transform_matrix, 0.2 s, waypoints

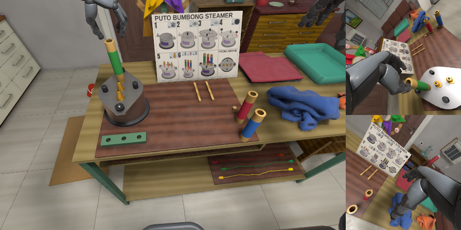R 495 -381 1162, 0 0 -100, 100 0 0, 96, tips 17 -13 122, 29 106 123, 6 107 125, -18 107 121. L 642 153 1110, 13 5 -99, -32 95 0, 43, tips 16 -17 124, 26 -77 125, 6 -76 124, -15 -77 121. Camera 127 -4 1326, 64 -4 -77, -6 -100 0
right matrix: 0.000 1.000 0.000 0.495 1.000 0.000 0.000 -0.381 0.000 0.000 -1.000 1.162; gripper: 0.096; thumb: 0.017 -0.013 0.122; index: 0.029 0.106 0.123; middle: 0.006 0.107 0.125; ring: -0.018 0.107 0.121
left matrix: -0.936 -0.325 0.134 0.642 -0.321 0.946 0.049 0.153 -0.142 0.003 -0.990 1.110; gripper: 0.043; thumb: 0.016 -0.017 0.124; index: 0.026 -0.077 0.125; middle: 0.006 -0.076 0.124; ring: -0.015 -0.077 0.121

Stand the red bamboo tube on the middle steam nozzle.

right matrix: 0.001 1.000 0.000 0.494 1.000 -0.001 0.001 -0.382 0.001 0.000 -1.000 1.162
left matrix: -0.959 -0.263 0.109 0.616 -0.261 0.965 0.029 0.069 -0.113 0.000 -0.994 1.100; gripper: 0.045; thumb: 0.017 -0.016 0.124; index: 0.026 -0.078 0.125; middle: 0.006 -0.077 0.124
